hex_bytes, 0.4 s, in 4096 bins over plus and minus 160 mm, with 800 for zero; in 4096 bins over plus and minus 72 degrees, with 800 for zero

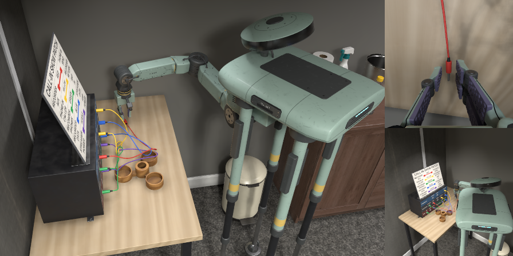R -295 1091 1459, -7 99 14, -90 0 -43, 26. Base. Camera 1154, 2 62 78, 100 -3 0

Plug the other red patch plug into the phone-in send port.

8497FA9CA800800800C8B800800800
